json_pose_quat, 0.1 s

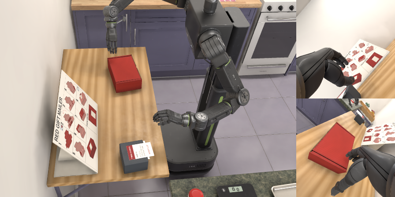R 536 -138 139, 0 -12 -99, 0 99 -12, 81, tips 12 -11 103, 18 89 104, 3 89 105, -10 90 102, -23 87 86. L 356 433 119, 84 -2 -54, -53 20 -82, 34, tips 13 -16 104, 17 -62 105, 3 -62 105, -11 -63 102, -23 -64 91. Base. Camera 565 1305 1200, -12 -68 -72, -99 12 5
{"right": {"position": [0.536, -0.138, 0.139], "rotation": [0.000, -0.001, -0.998, 0.061], "gripper": 0.081, "thumb": [0.012, -0.011, 0.103], "index": [0.018, 0.089, 0.104], "middle": [0.003, 0.089, 0.105], "ring": [-0.010, 0.090, 0.102], "little": [-0.023, 0.087, 0.086]}, "left": {"position": [0.356, 0.433, 0.119], "rotation": [0.365, -0.552, 0.683, -0.309], "gripper": 0.034, "thumb": [0.013, -0.016, 0.104], "index": [0.017, -0.062, 0.105], "middle": [0.003, -0.062, 0.105], "ring": [-0.011, -0.063, 0.102], "little": [-0.023, -0.064, 0.091]}, "base": [0.000, 0.000, 0.000]}

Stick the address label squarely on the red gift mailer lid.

{"right": {"little": [-0.023, 0.088, 0.085]}, "left": {"position": [0.341, 0.473, 0.109], "rotation": [0.381, -0.583, 0.637, -0.330]}}
